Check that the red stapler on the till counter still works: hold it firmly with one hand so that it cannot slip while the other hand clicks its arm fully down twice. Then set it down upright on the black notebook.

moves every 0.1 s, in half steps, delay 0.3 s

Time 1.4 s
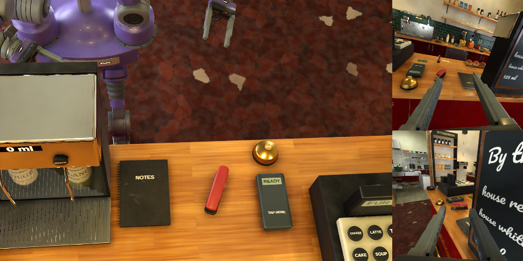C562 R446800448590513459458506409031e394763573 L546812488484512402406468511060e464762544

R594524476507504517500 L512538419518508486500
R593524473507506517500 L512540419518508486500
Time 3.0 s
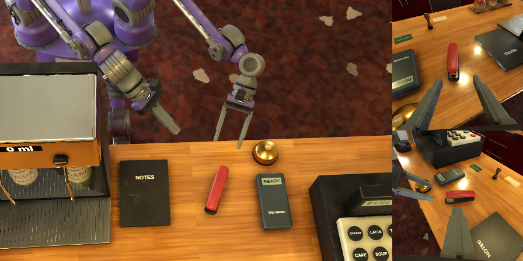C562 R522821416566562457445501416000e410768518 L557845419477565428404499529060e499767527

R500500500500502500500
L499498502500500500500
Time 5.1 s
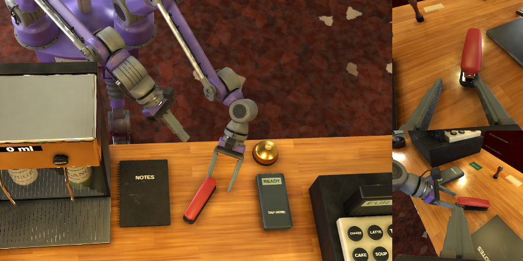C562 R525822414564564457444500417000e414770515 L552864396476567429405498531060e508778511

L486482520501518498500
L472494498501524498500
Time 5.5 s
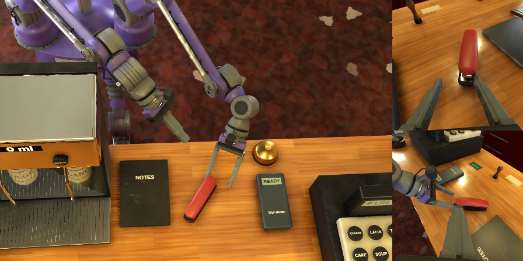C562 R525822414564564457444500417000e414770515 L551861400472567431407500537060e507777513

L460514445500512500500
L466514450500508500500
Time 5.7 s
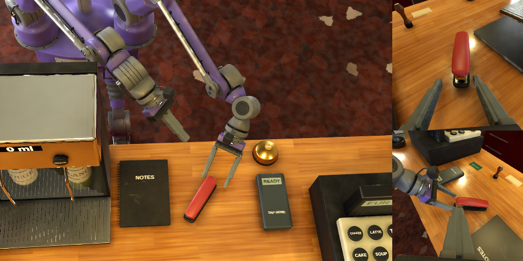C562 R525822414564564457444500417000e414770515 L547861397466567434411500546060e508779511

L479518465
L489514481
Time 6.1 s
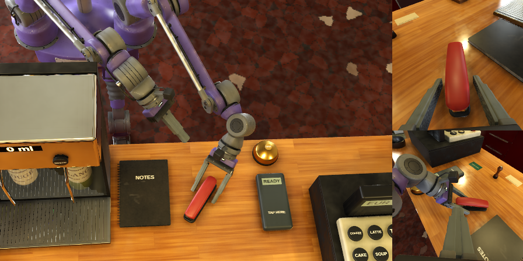C562 R525822414564564457444500417000e414770515 L540865387462567437414500552060e509784504

hold
hold
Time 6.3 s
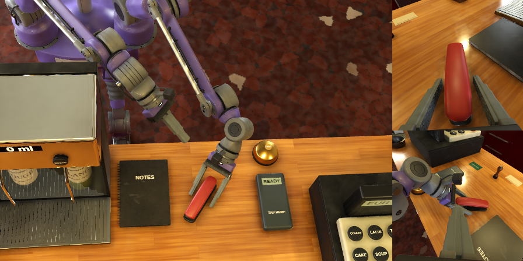C562 R525822414564564457444500417000e414770515 L539866386462567437414500552060e509784504

L500502500500500500460
L500502500500500500460
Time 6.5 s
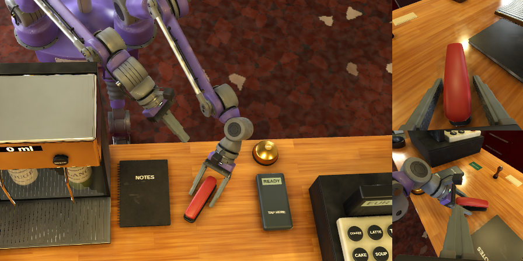C562 R525822414564564457444500417000e414770515 L539866386462567437414500552060e509784504

L500500500500500500460
L500500500500500500460
L500500500500500500490
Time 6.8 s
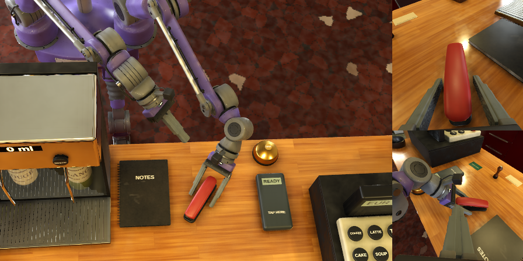C562 R525822414564564457444500417000e414770515 L539866386462567436414500551050e509784504

L500500500500500500490
L500500500500500500490
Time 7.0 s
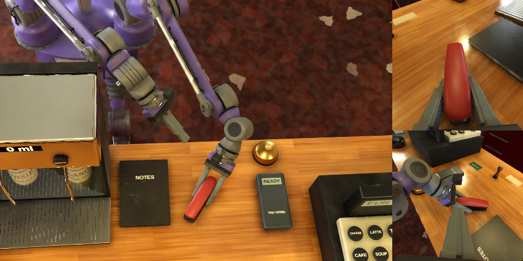C562 R525822414564564457444500417000e414770515 L539866386462567437414500552037e509784504

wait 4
R503512488 L498476504
R508524475 L494454508500498500500
R512536466500502500500 L482452529500496500500
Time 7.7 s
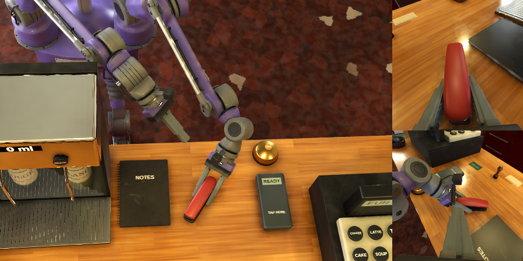C562 R525822414564564457444500417000e414770515 L539866386462567437414500552037e509784504

R512544461500504500500 L469460552500492500500
R510546469 L462476566500490500500
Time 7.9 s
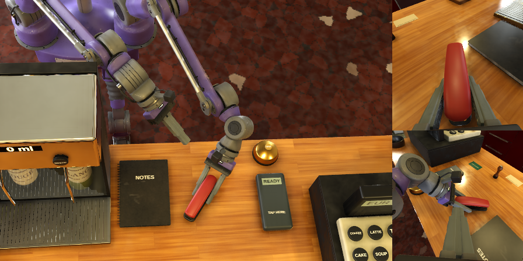C562 R526824411564564457444500417000e416771513 L539861387462568437414500551037e507782506

R507546481500502500500 L458492569500490500500
R503538490 L465498554500492500500
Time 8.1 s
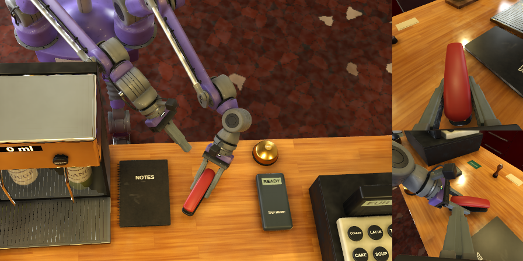C562 R528829406563564456443500418000e418774510 L536857392464568436413500548037e503776511

R500526496 L476498535499494502500
R501514498 L490500517
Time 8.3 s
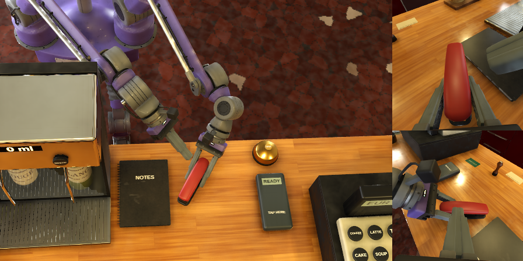C562 R529834404563564456443500418000e420776507 L531856400467568434411500545037e498771518

L497500505
hold
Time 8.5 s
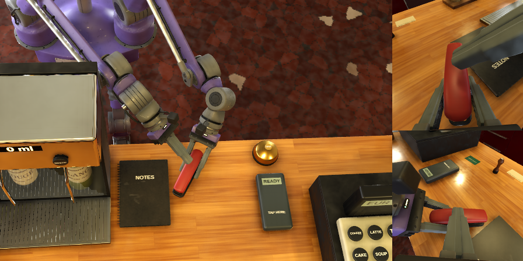C562 R529837404563564456443500418000e421777507 L528855404468567433409500543037e495769521

R499500502
R499502502
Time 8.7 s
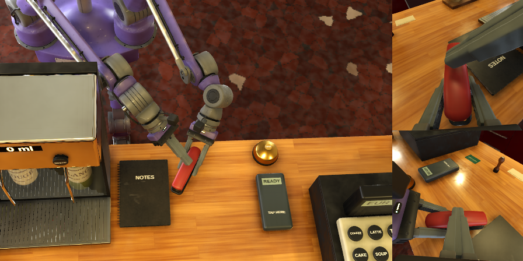C562 R529838404563564456443500418000e421777506 L528856405468567433409500542037e495768522

R501514503
R501526503
R503530504
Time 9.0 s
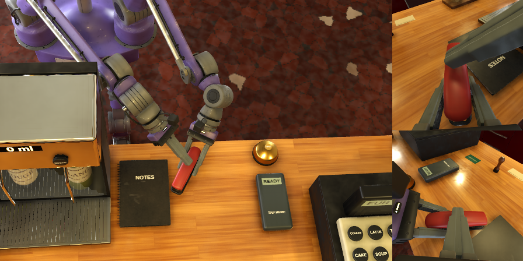C562 R529838404563564456443500418000e421777506 L528856405468567433409500542037e495768522

R504528506
R503524508
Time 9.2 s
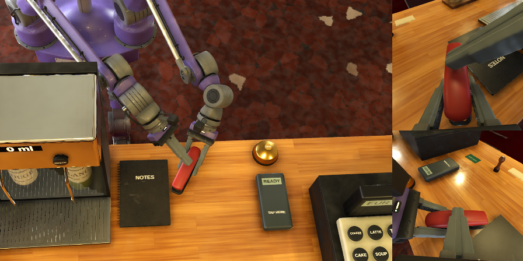C562 R529840404563564456443500418000e421777506 L528856405468567433409500542037e495768522

R502518505
R503516504
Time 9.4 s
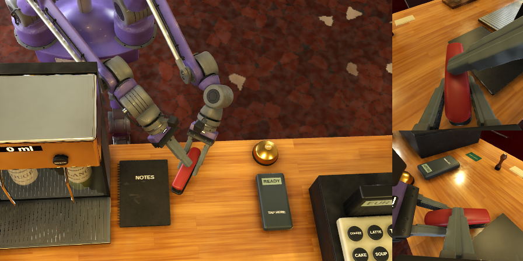C562 R529843404563564456443500418000e422778506 L528856404468568433409500542037e495768522

hold
hold
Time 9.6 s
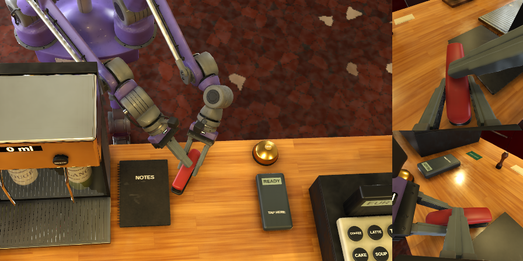C562 R529845405563563455442500418000e422777506 L528857405469568434410500543037e495769522

hold
R500494500
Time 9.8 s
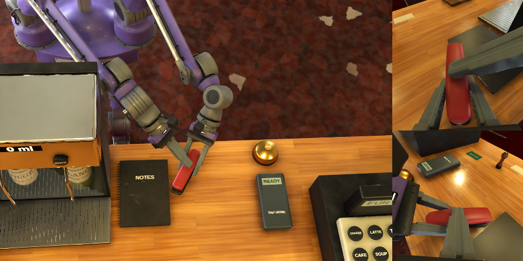C562 R529845405563563455442500418000e422778506 L528857405469568434410500543037e495769521

R498476495
R498466495
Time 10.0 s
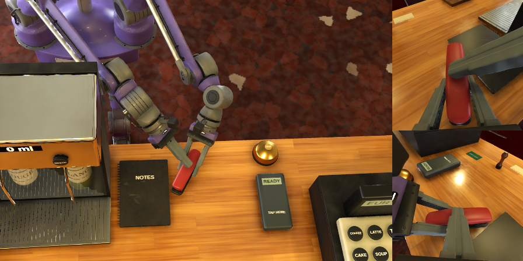C562 R529845405563563455442499418000e422778506 L528857405469568434410500543037e495769521

R499468497
R498492499
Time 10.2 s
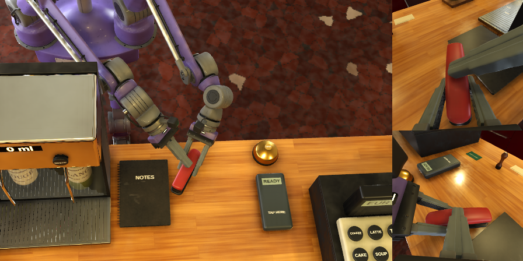C562 R529842404563564455442500418000e421777506 L528856404468567433409500542037e495768522

R499520502
R503532504
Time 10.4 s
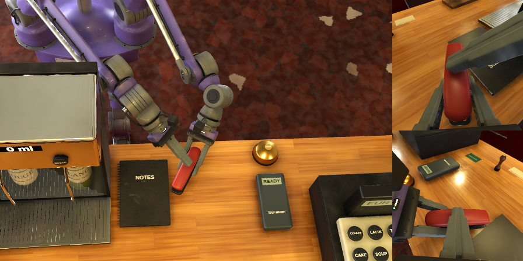C562 R529839404563564456443500418000e421777506 L528856404468567433409500542037e495768522

R504530506
R504526506
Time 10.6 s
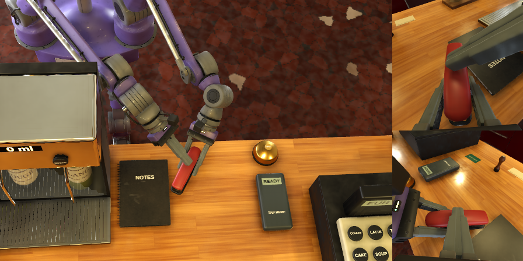C562 R529841404563564456443500418000e421777506 L528856404468567433409500542037e495768522

R502518505
R502516505
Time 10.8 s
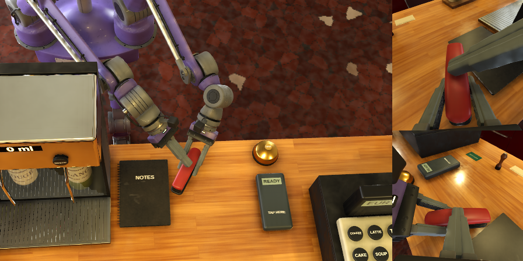C562 R529844405563564456442500418000e422778506 L528856404468568433409500542037e495768522

hold
R503512504
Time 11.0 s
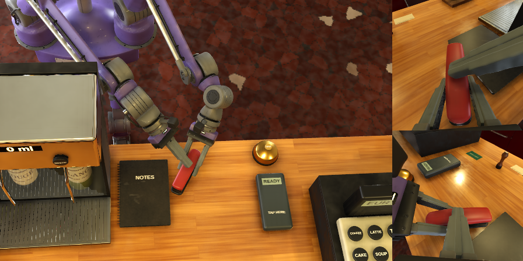C562 R529845405563563455442500418000e421778506 L528857405469568434410500543037e495769522

hold
R503506504
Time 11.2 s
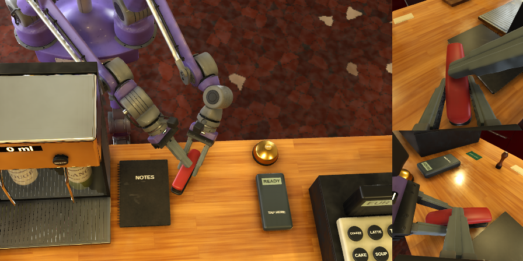C562 R529845405563563455442499418000e421777506 L528857405469568434410500543037e495769521

R500482504
R496456509
R474446523
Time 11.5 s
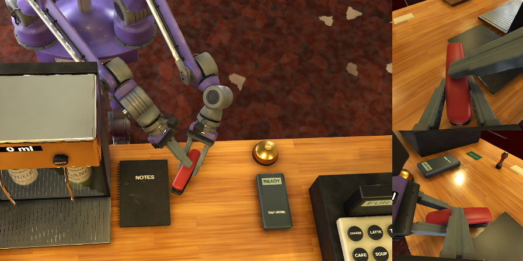C562 R529845405563563455442499418000e421777506 L528857405469568434410500543037e495769522

R450448540
R430464553
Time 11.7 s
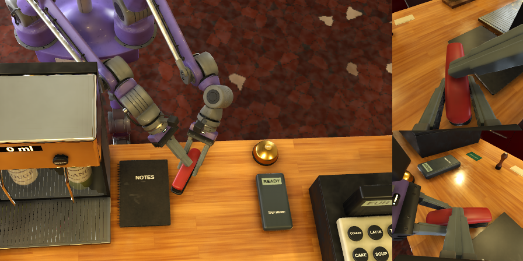C562 R529840406563564456442500418000e420776507 L528856404468567433409500542037e495768522

R421484558499500497500 L496498500
R418492560 L473500491498494499500
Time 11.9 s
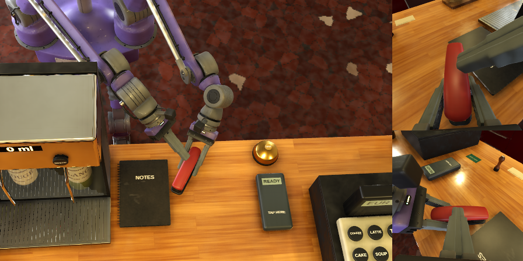C562 R523834410563564456442500418000e415772512 L528856404468567433409499542037e495768522

R418492560 L445500480498486499500
R417492562 L421498471500482500500
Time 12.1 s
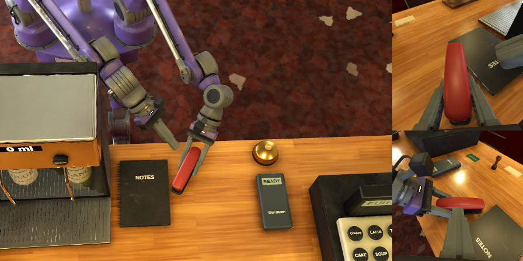C562 R515833416563563456442500418000e408767519 L527856404468567433409500542037e495768522

R417492562500500500500 L407498467500480500500
R418494560 L406498466500480500500
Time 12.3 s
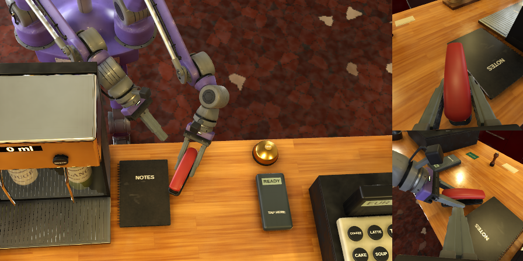C562 R506832423564563455442500418000e401763526 L522856402472567431407500538037e492767523

R418494560500500500500 L411500468500482500500
R420492559498500499500 L434516475500486500500
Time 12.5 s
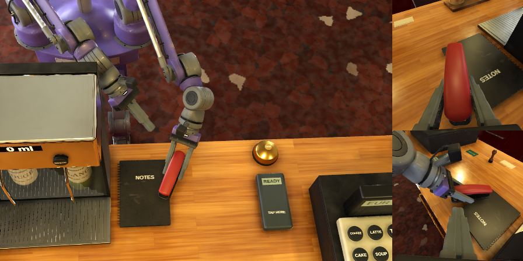C562 R496831430564563455442500418000e394761535 L512856398478567430405500530037e489766525

R424492557 L462530486497492501500
R440496547 L485530495
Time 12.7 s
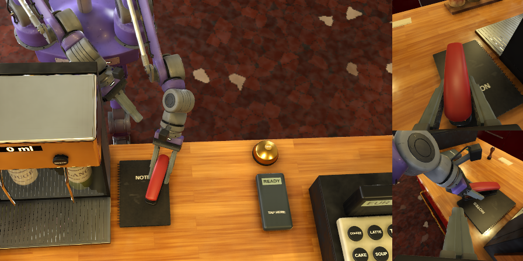C562 R487830437564563455442500418000e387760543 L502856394483568428403500523037e486766526

R458498533 L496524500500498500500
R479498516 L500514500
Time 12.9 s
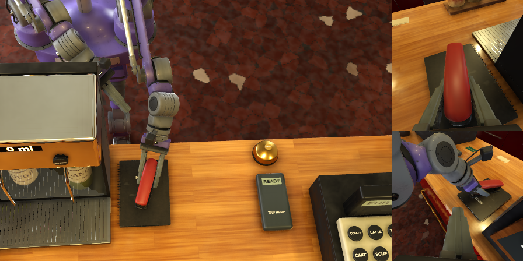C562 R478829443564562454442500418000e382760553 L497859393485567427402500520037e485766524

hold
hold
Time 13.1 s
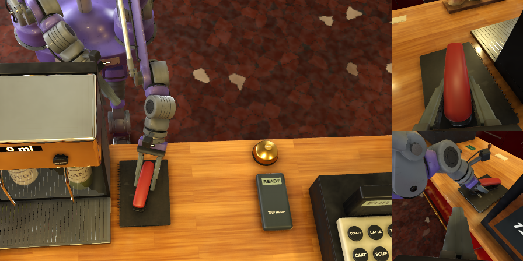C562 R473829447564562455442500418000e379761559 L496862393486567427402500519037e485767522

hold
L500502500500502500527
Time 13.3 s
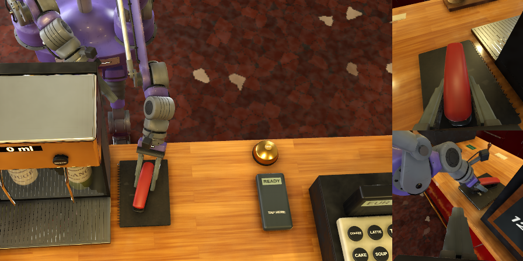C562 R472829448564562455442500418000e378761560 L496862393486567427402500519037e485767522

R500500500
hold
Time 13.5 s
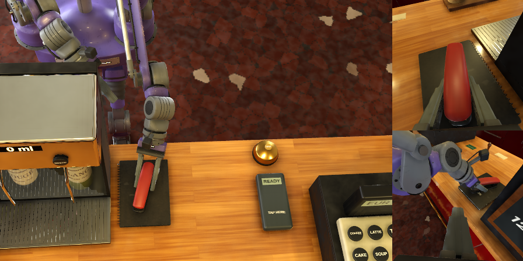C562 R472829447564562455442500418000e378761559 L496862393486567427402500519037e485767522

hold
hold
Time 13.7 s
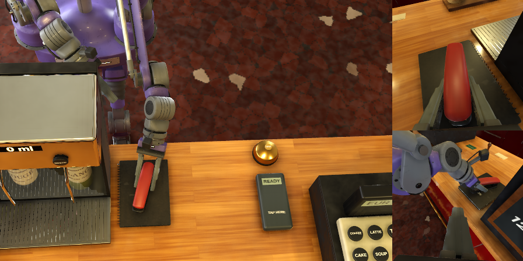C562 R472829447564562455442500418000e378761559 L496863393485567427402500520049e486767522

hold
hold
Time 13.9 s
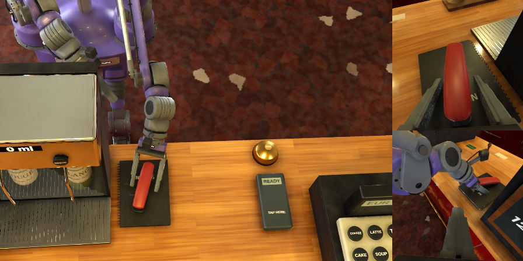C562 R472829447564562455442500418000e378761559 L496863393485567427402500520064e486767522

hold
L506482520
L511460543
L513444562
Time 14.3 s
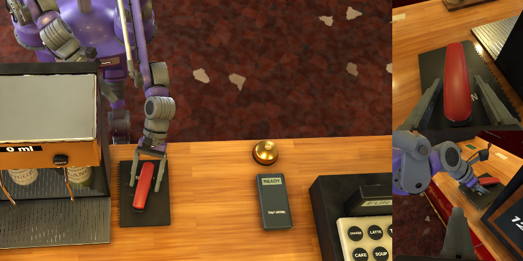C562 R472829447564562455442500418000e378761559 L496863393485567427402500520064e486767522

L513436570
L514432573
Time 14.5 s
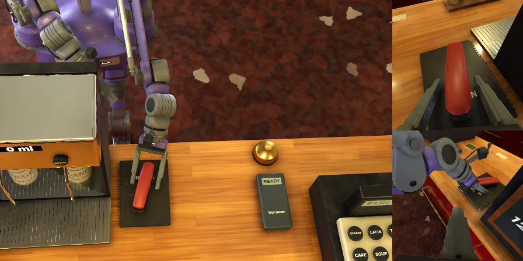C562 R472829447564562455442500418000e378761559 L497860396485567427402500520064e485766524

L515434571
L513444562
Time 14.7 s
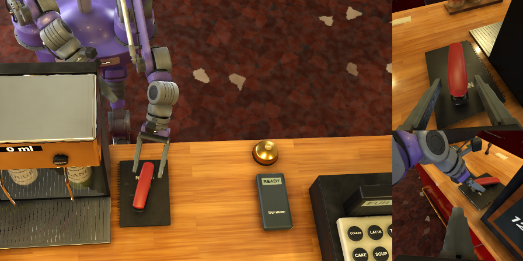C562 R472829447564562455442500418000e378761559 L499851405485567427402500520064e482762537

L510454549
L507474528
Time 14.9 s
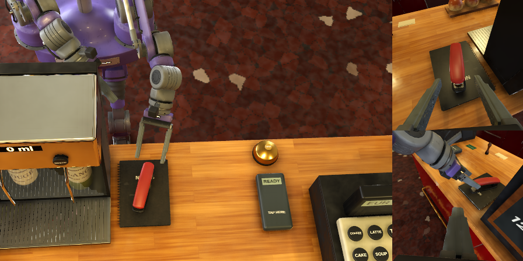C562 R472829447564562455442500418000e378761559 L501844413485567427402500520064e479760548

hold
hold
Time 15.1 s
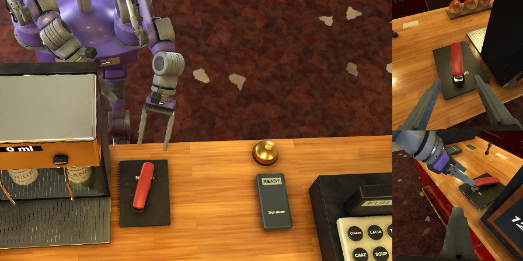C562 R472829447564562455442500418000e378761559 L502838419485567427402500520064e477760554

hold
hold
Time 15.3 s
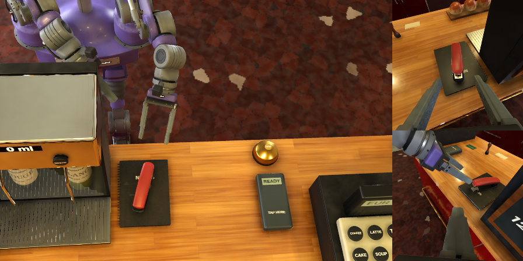C562 R472829447564562455442500418000e378761559 L502837420485567427402500520064e476760556

hold
hold
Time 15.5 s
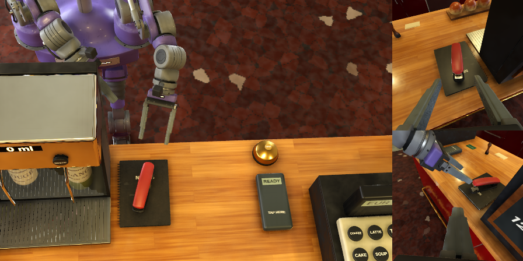C562 R472829447564562455442500418000e378761559 L502838420485567427402500520064e476760556

hold
hold
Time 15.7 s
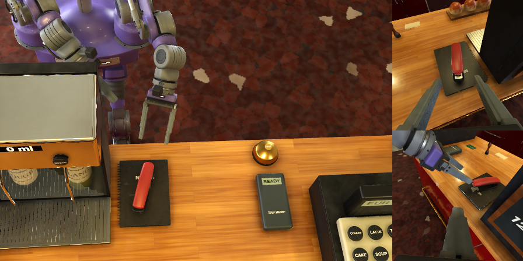C562 R472829447564562455442500418000e378761559 L502838420485567427402500520064e476760556

hold
hold
